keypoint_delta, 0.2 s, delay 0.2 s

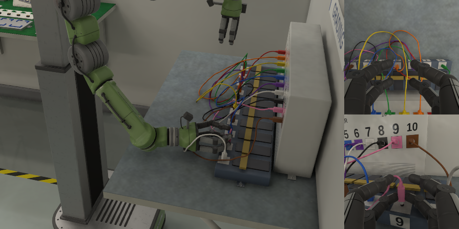R 184 744 1006, 100 -1 2, 2 1 -100, 23, tips 18 -20 146, 18 20 146, -18 11 145, -18 -12 145. L 213 576 1383, -4 100 1, 27 0 96, 28, tips 19 22 146, 18 -22 146, -18 -22 146, -18 22 146. Base. Camera 816, 1 55 83, 100 -2 0

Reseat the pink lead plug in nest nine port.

R499499501500499498499500498t500500500i500500500m500483492r500517492 L500500500t500500500i500501500m500500500r500499500 B500500500
